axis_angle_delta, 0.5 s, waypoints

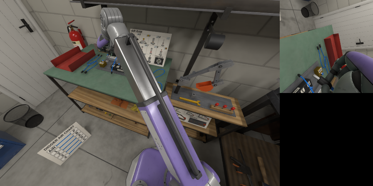R 487 557 1116, 56 1 -83, -16 98 -10, 0, tips 18 37 104, 19 58 103, 7 32 70, -8 28 64, -17 31 57. Base. Head 20 50. Camera 27 199 1394, 60 22 -77, 34 -94 0

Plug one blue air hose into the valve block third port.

position: 8.5 2.0 5.4; rotation: -0.18 -0.94 0.29 26.2; thumb: 0.2 1.9 -1.6; index: 0.4 -1.7 -1.2; middle: 0.0 -0.1 0.1; ring: 0.0 0.0 -0.1; little: 0.1 0.0 0.1
base: 0.0 0.0 0.0
